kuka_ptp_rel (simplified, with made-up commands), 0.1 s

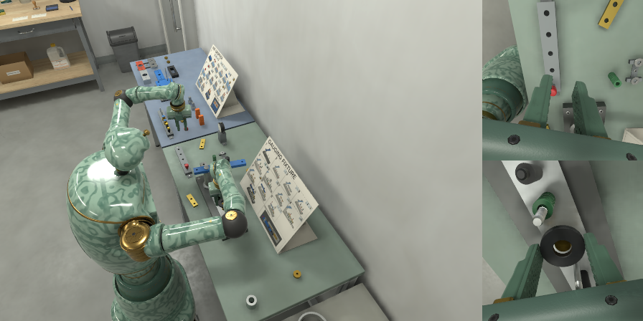R joints 108 20 -99 105 -114 98 -26, 439 -41 88, -1 0 -100, 98 -17 -1, 47. L joints 130 79 -99 119 154 -132 -16, 387 376 212, 0 -1 -100, 96 -28 0, 24. Torso joints 280. Base. Camera 182 -898 1252, 26 65 -71, 92 -39 -2

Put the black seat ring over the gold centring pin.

R: PTP_REL {A1 -0.08, A2 0.03, A3 -0.07, A4 -0.09, A5 -0.04, A6 -0.09, A7 -0.08}
R: GRIP(37.0)
